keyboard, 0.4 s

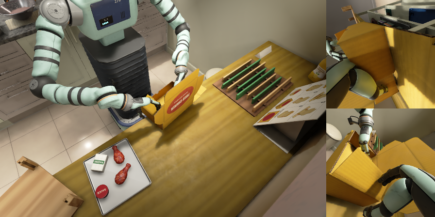R -71 608 404, 32 94 -11, 90 -27 35, 59, tips 12 3 104, 18 73 106, 4 76 105. L 97 672 542, 58 49 -65, 75 0 66, 0, tips 9 -32 103, 18 -42 105, 3 -42 105. Base. Camera 1445, -2 82 57, 100 3 0

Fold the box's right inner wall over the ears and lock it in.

R> d14 f34 w7 k11 q5 z3
